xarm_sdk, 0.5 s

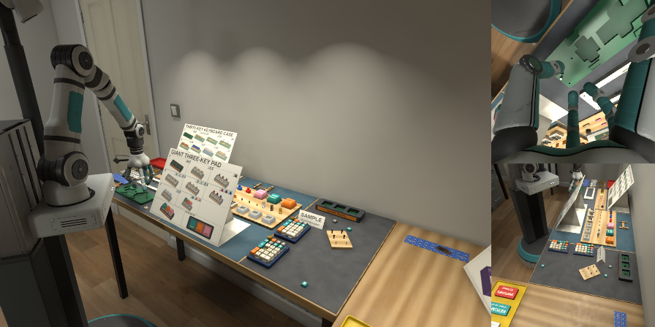R 257 353 89, 0 0 -100, 89 46 0, 40, tips 0 -34 147, 113 -37 129, 15 21 147, -15 20 147, -113 -37 129. Base. Camera 387 -1035 644, 25 91 -34, 96 -28 -2
arm.set_servo_cartesian([256.8, 352.7, 88.6, -179.8, 0.0, 117.3])
arm.set_gripper_position(217)
arm.move_thumb(0.0, -33.8, 146.8)
arm.move_index(113.1, -36.9, 128.9)
arm.move_middle(15.1, 20.7, 147.1)
arm.move_ring(-14.8, 20.4, 147.1)
arm.move_little(-113.0, -36.7, 129.1)
base.move(0.0, 0.0, 0.0)

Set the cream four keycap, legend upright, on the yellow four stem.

arm.set_servo_cartesian([256.3, 306.6, 83.5, -179.7, 0.0, 63.6])
arm.set_gripper_position(96)
arm.move_thumb(0.0, -22.2, 146.6)
arm.move_index(113.0, -35.9, 129.0)
arm.move_middle(12.6, 17.4, 146.0)
arm.move_ring(-12.9, 17.9, 146.0)
arm.move_little(-112.0, -36.7, 129.1)
